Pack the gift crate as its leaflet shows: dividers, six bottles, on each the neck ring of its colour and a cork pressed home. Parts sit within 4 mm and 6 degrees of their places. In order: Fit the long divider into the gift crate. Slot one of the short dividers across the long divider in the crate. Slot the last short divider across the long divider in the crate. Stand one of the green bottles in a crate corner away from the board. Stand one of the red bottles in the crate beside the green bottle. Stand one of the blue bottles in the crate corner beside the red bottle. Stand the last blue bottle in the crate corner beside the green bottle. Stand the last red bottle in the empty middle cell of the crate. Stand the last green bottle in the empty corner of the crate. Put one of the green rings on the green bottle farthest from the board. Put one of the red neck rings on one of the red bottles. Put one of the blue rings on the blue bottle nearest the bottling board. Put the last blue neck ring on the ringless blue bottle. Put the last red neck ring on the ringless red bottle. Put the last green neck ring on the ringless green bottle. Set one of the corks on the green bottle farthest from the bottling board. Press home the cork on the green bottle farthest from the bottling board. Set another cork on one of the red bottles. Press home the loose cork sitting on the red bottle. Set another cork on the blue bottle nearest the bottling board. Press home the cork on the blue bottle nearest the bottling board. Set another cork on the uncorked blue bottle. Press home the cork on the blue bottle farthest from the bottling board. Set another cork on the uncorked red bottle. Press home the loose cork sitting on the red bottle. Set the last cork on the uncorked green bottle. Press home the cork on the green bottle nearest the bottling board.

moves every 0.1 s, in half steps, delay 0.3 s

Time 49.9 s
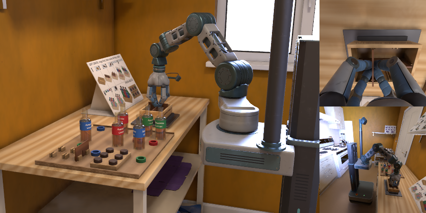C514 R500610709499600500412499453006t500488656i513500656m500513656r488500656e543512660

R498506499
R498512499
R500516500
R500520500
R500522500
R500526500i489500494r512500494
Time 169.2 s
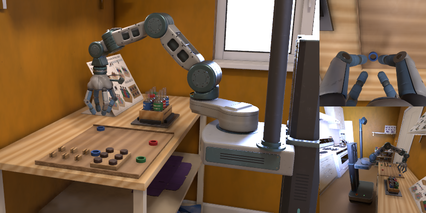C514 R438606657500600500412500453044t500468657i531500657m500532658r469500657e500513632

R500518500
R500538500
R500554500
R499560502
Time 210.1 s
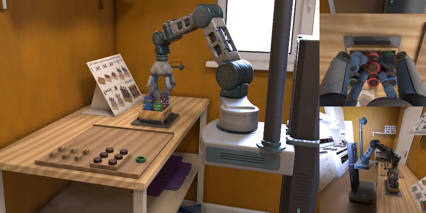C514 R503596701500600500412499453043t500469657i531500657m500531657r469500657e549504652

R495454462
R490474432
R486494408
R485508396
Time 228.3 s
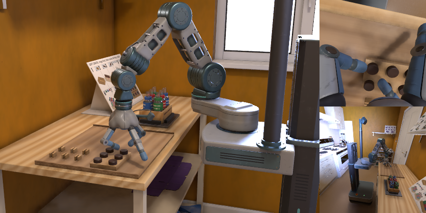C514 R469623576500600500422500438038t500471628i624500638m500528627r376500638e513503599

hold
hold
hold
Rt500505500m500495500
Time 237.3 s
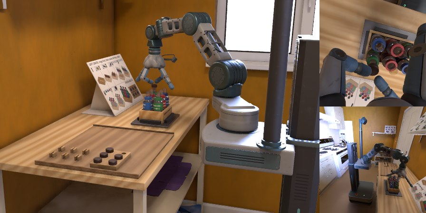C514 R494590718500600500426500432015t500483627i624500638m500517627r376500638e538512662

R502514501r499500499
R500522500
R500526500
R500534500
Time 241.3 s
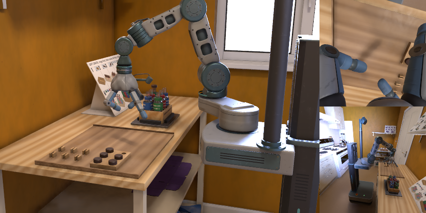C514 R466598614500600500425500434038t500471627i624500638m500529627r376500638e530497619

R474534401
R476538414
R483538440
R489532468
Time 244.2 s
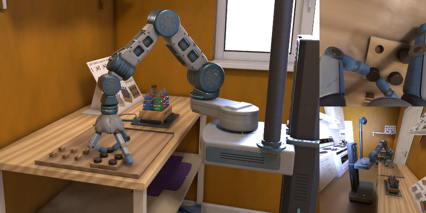C514 R456627580500600500424500435025t500479628i624500638m500522628r376500638e503509598

Ri493500506m500496498r507500506
R500498500i493500505r507500505
R500494500i493500505r507500505
R500488500t500503499i493500505m500496498r507500505
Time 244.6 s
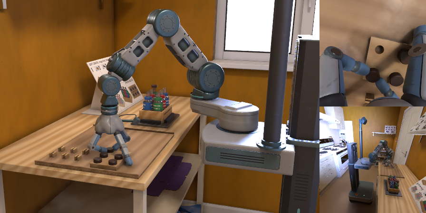C514 R456628580500600500424500435024t500478626i619500643m500521625r381500643e503510598

R500482500i493500505r507500505
R501472503i493500505r507500505
R501460503i493500504m500495497r507500504
R504442513
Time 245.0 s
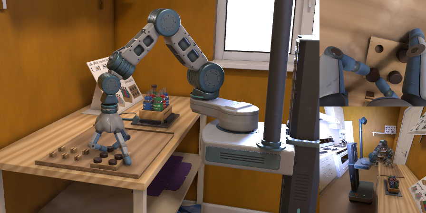C514 R456626580500600500424500435024t500478626i611500648m500521626r389500648e503509599

R509426531
R515422555t500503498i496500502r503500502
R521430573i495500502r504500502
R525444587
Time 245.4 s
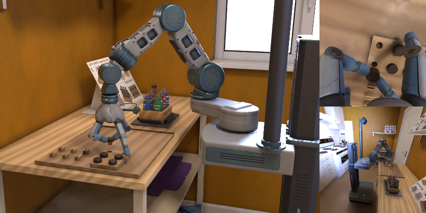C514 R457616582500600500424500435024t500479626i604500653m500521626r396500653e508505601

R528456595501498498500i496500502r501500500
R526462599r502500500
R526466599
R527468601r503500501
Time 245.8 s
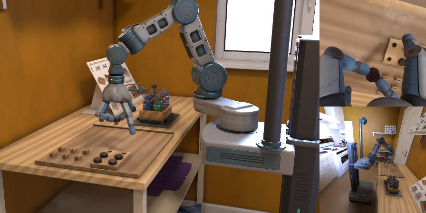C514 R462602598499600499424499435024t500479626i599500655m500521627r400500655e520499610

R528468599
R528468599
R528468599
R529470602
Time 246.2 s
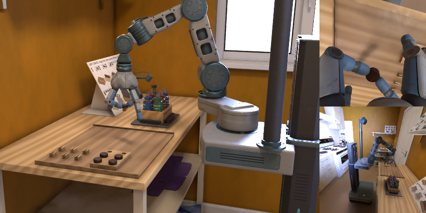C514 R467595619500600499425500434024t500479626i597500656m500521627r402500655e530496619

R529472602
R529474602502498501500e523506534
R529478602
R529480602
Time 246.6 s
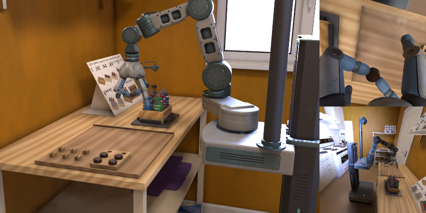C514 R473588641500600499425500434024t500479626i597500656m500521627r403500656e538495626

R526482603
R528486604501500498500
R530488605
R530488605
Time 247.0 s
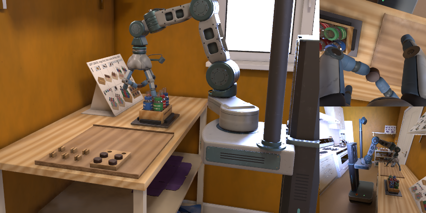C514 R479583662499600499426499433024t500479626i597500656m500521627r403500656e542496633

R529488602
R528490599
R526494594502500501500
R520506575
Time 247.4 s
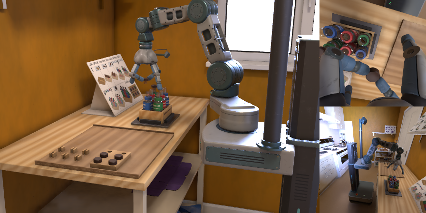C514 R486580685500600499426500433024t500479626i597500656m500521627r403500656e542499641

R515528550
R507542526
R502542510
R499530502500498500500
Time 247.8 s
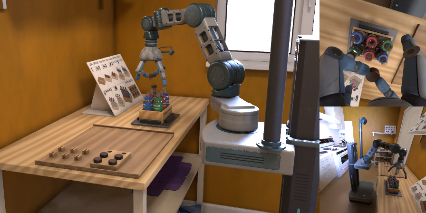C514 R491581702500600499426499433024t500479626i597500656m500521627r403500656e540503650

hold
hold
hold
R500500500
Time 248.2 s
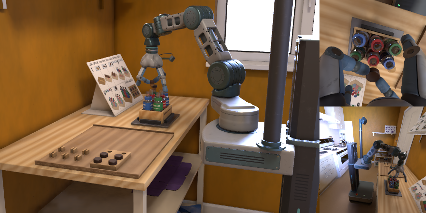C514 R491588705500600499426499432024t500479626i597500656m500521627r403500656e539506654

hold
R501504498
R501506498
R501510498
R500512500
R500512500
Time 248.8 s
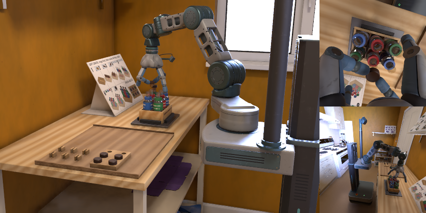C514 R491588705500600499426499432024t500479626i597500656m500521627r403500656e539506654

R501512498
R501512498
R500510500
R500510500
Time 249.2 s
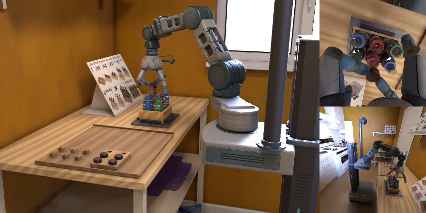C514 R492591705500600499426499432024t500479626i597500656m500521627r403500656e539506654

R500512500
R500512500
R500510500
hold
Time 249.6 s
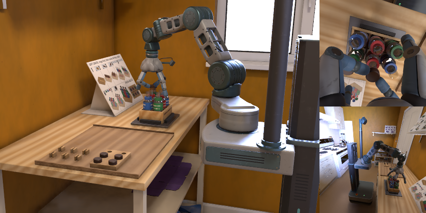C514 R492593704500600499426499432024t500479626i597500656m500521627r403500656e539506654

hold
Rm500496498
Rt500501499m500499499
Rt500499500m500501500
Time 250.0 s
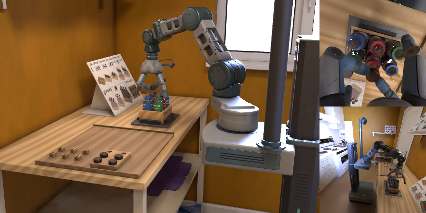C514 R492595704500600499426499432024t500479626i597500656m500521626r403500656e538507655

Rt500497500m500503500
Rt500497500m500503500
hold
R500498500i508500496r492500496
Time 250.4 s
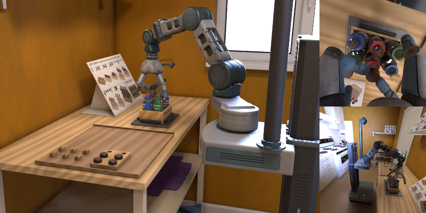C514 R492595704500600499426499432025t500478626i597500656m500522627r403500656e538507655

R500482500i515500491r486500492
R500466500t500499501i520500487r481500489
R500472500i516500489m500501501r485500490
R500488500i512500491r489500492
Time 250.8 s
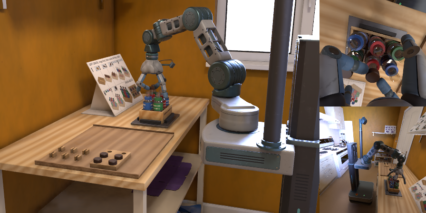C514 R492595704500600499426499432031t500475626i599500655m500525627r402500655e538507655

Ri508500494r492500493
Rr494500495
Rt500505500i503500497m500495500
Ri501500499r498500498
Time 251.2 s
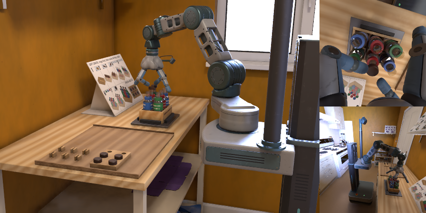C514 R492590704500600499426499432032t500475627i619500642m500526627r382500643e539506654

Rt500505500m500495500r499500499
Rt500505500m500495500
Rt500505500m500495500
Rt500502499i499500501m500497498r501500501
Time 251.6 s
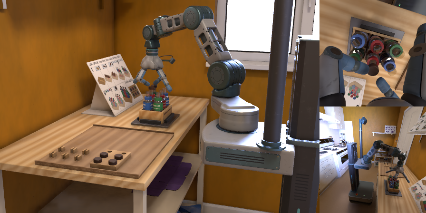C514 R492590704500600499426499432025t500478627i624500638m500523628r377500639e539506654

Rt500501500i500500499m500498500r499500500
Rt500503498i498500502m500496497r502500502
R500502500t500501501i501500499m500499501r499500500
R500506500t500500501
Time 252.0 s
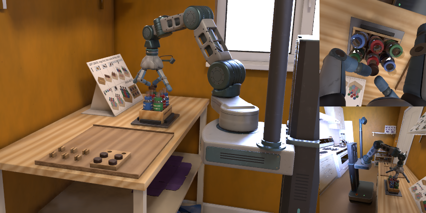C514 R492590704500600499426499432015t500483627i623500639m500517627r376500638e539506654

R500512500i501500499
R500520500e502508505
R500526500e502508505
R500530500e499508506
R500536500501500498500t500498503e496510507
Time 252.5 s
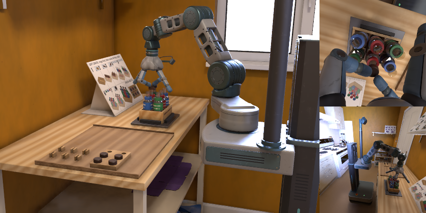C514 R492591704500600499426499432012t500484627i624500638m500516627r376500638e539506654

R500536500t500497505m500503505e495510506
R501536498t500497505i499500501m500502505r501500501
Rt500499503i495500504m500499502r503500503
R498530499t500501501i493500506m500495499r506500505
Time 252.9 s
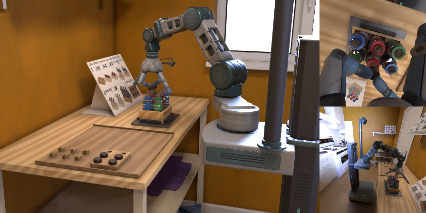C514 R492594705499600501426500432008t500487622i624500638m500514622r376500638e539507655

R498504499496500498500t500502501i493500506m500493498r507500506
R497474496i493500505m500495500r507500506
R497466496t500499503i493500505m500499502r507500505
Rt500495506i508500493m500508508r493500494
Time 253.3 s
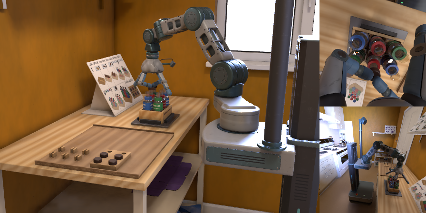C514 R492594705499600501426500433004t500489621i620500641m500512620r378500640e539507655

R502496501t500495505i510500492
hold
hold
R501496498t500499500m500502500
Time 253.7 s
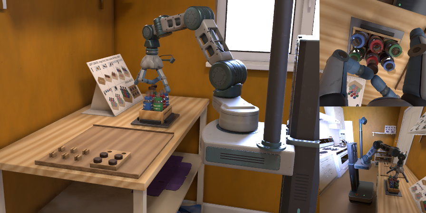C514 R492589704500600500426500432002t500488624i615500645m500509623r384500645e540506654

R500482496t500487500m500513500
R497466487
R490464457
R484476425
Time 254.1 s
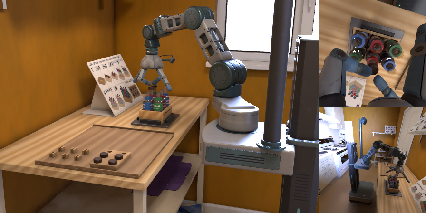C514 R492589704500600500426500432012t500484627i623500639m500516627r376500638e540506654

R481492401
R479504391
R480512389498502499500
R481516387
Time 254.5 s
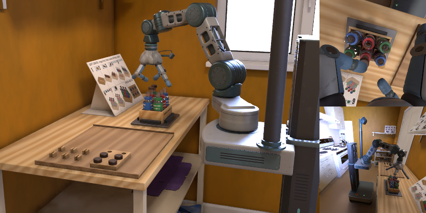C514 R490583696500600500426500432037t500472627i624500639m500528627r376500638e542502648

R479518386
R478518388
R478518388
R480520389
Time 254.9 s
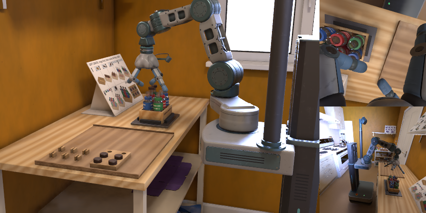C514 R486585673500600500426500433038t500472627i624500638m500528627r376500638e544497637

R480520389
R480520389499502502500
R480520389e485500477
R480520389498500499500e478502477
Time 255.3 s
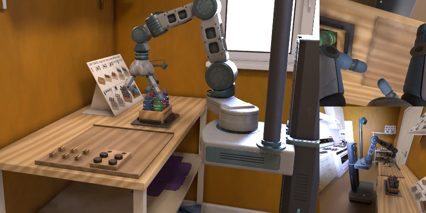C514 R481589649500600500426500433038t500472627i624500638m500528627r376500638e544495628

R480520389498500499500e471504474
R478522388
R480520389
R479520391
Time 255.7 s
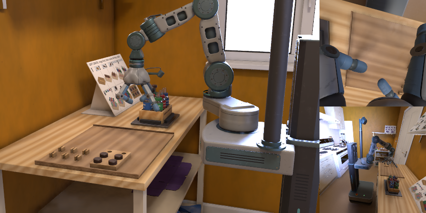C514 R477593625500600501425500434038t500472627i624500638m500528627r376500638e541494623

R480520389
R480520389498500499500
R480522389
R479526391497502501500
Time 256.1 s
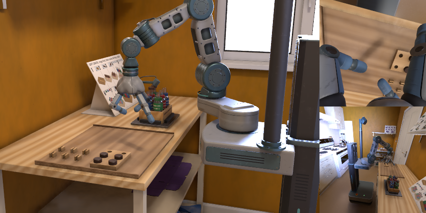C514 R473598602500600501425500434038t500472627i624500638m500528627r376500638e533495615

R482530399
R484536411
R488538440
R494534468
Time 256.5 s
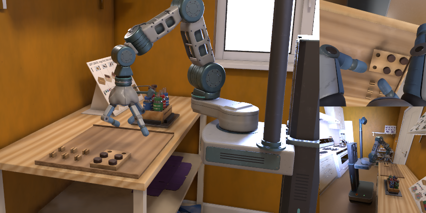C514 R469603578500600500424500435038t500472627i624500638m500528627r376500638e523497604

R498518490
R501506498500500500500
R500500500
hold
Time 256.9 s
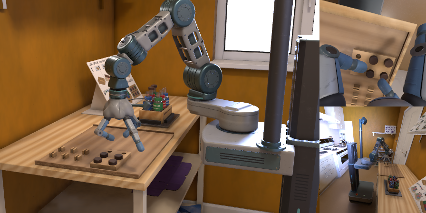C514 R466610565500600500424500435038t500472627i624500638m500528627r376500638e514501595

hold
hold
R499516502
R499534502
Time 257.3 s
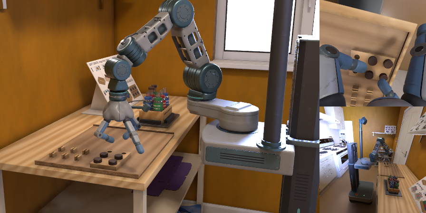C514 R466611564500600500424500435038t500472627i624500638m500528627r376500638e514501594

R497552501
R497558501
R500550500
R502536501
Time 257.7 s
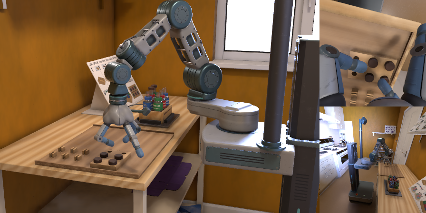C514 R466616564500600500424500435038t500472627i624500638m500528627r376500638e512502593

R502526501
R500518500
R500510500
hold
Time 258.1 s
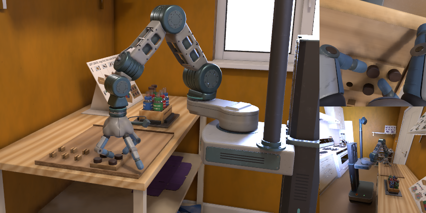C514 R466625565500600500424500435038t500472627i624500638m500528627r376500638e507506590

hold
Rt500505500m500495500
hold
Rt500505500m500495500
Rt500505500m500495500
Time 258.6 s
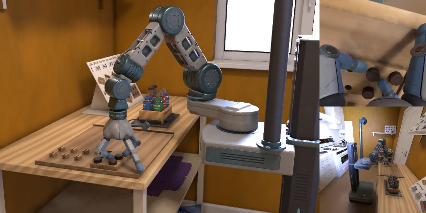C514 R466627565500600500424500435037t500472627i624500638m500528627r376500638e506507589

Rt500505501m500495501
Rt500500499m500499499
Rt500500498i496500503m500497497r502500502
Rt500502497i493500506m500495495r506500505
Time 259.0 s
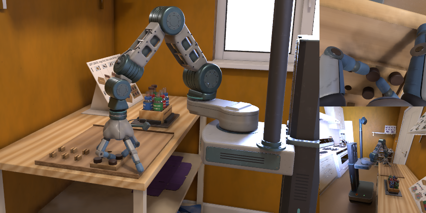C514 R466627565500600500424500435025t500478627i624500638m500522627r376500638e506507589

Rr507500506
Rt500503498i493500505m500495497r507500506
R498498499t500503498i493500505r507500505
R498494499i493500505r507500505
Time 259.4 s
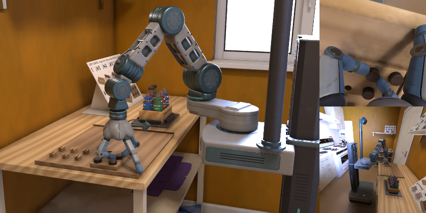C514 R466627565500600500424500435024t500478626i619500642m500521626r380500641e506507589

R500490500i493500505r507500505
R502482501i493500505r507500505
R501472503i493500504r507500505
R501458503i493500504r506500504
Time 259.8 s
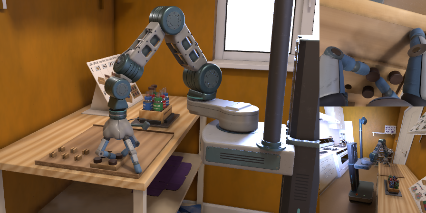C514 R466626564500600500424500435024t500478626i612500647m500521626r387500647e506507589

R503442517i493500504r503500502
R506426537i493500504r500500499
R510424564
R516436584r501500500
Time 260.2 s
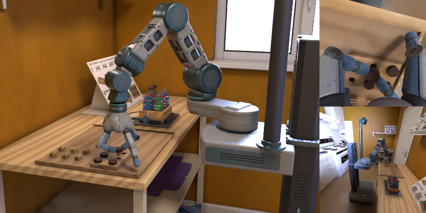C514 R466619565500600500424500435024t500478626i604500653m500521627r394500652e509504591

R517450598r506500503
R518462606r507500504
R517470607
R518472606
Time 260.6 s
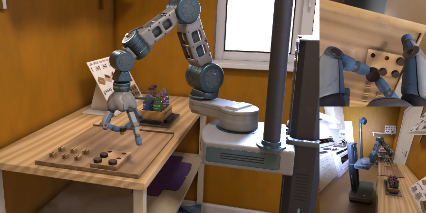C514 R468605579500600499424499435024t500478626i598500656m500521627r395500652e520498602

R518472606
R520472607e545498543
R519472608
R519472608
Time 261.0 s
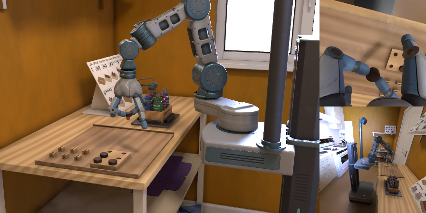C514 R472598602500600499424500435024t500478626i598500656m500521627r401500656e531495614

R516472605
R518472606
R520472607
R517474607
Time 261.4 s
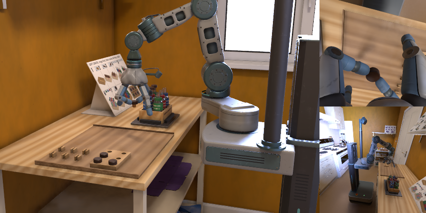C514 R476592625500600499424500435024t500478626i598500656m500521627r402500656e540495622

R517476607
R519476608
R519478608
R519482608
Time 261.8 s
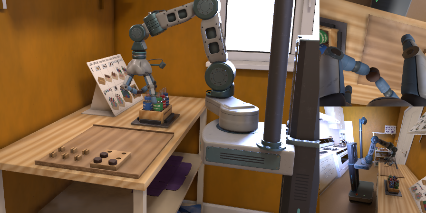C514 R480587644500600499424499435024t500478626i598500656m500521627r402500656e544495627

R519486608
R519490608
R518502601
R515518586
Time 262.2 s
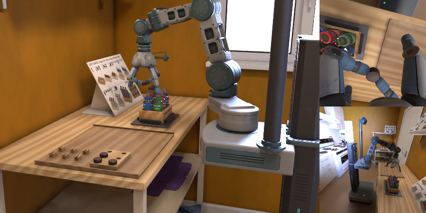C514 R484582670500600499424499435024t500478626i598500656m500521627r402500656e544496635

R509530558
R503536529
R501530507e502510510
hold
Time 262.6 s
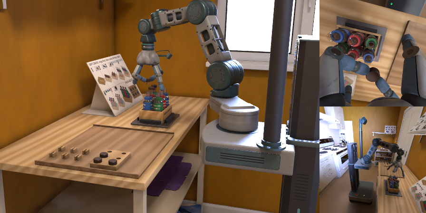C514 R488583690500600499424499435024t500478626i598500656m500521627r402500656e541500644

R500502500502500501500
R498500499
hold
R498502499
